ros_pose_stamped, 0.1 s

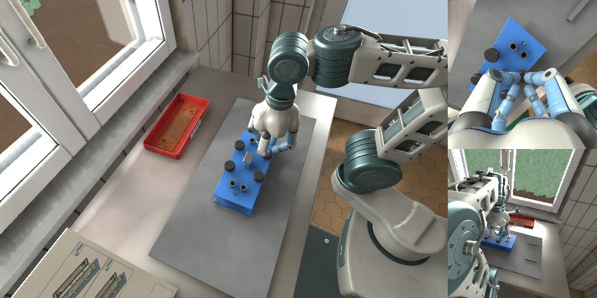R 452 -15 1050, 0 0 -100, -100 7 0, 18, tips 0 -18 158, 18 0 157, 0 18 157, -18 0 157. Base. Camera 380 379 1570, 27 -52 -81, -89 -45 -2
pose: {position: {x: 0.4520, y: -0.0149, z: 1.0497}, orientation: {x: 0.683, y: -0.731, z: 0.001, w: 0.000}}
gripper: {position: 0.0177}
thumb: {thumb_x: 0.0000, thumb_y: -0.0184, thumb_z: 0.1576}
index: {index_x: 0.0184, index_y: 0.0000, index_z: 0.1573}
middle: {middle_x: 0.0000, middle_y: 0.0183, middle_z: 0.1573}
ring: {ring_x: -0.0184, ring_y: 0.0000, ring_z: 0.1573}
base: {forward: 0.0000, left: 0.0000, turn_left: 0.000}

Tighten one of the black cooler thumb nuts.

pose: {position: {x: 0.4521, y: -0.0151, z: 1.0500}, orientation: {x: 0.682, y: -0.732, z: 0.001, w: 0.000}}
gripper: {position: 0.0181}
thumb: {thumb_x: 0.0000, thumb_y: -0.0185, thumb_z: 0.1574}
index: {index_x: 0.0192, index_y: 0.0000, index_z: 0.1572}
middle: {middle_x: 0.0000, middle_y: 0.0187, middle_z: 0.1574}
ring: {ring_x: -0.0191, ring_y: 0.0000, ring_z: 0.1571}
base: {forward: 0.0001, left: 0.0000, turn_left: 0.000}
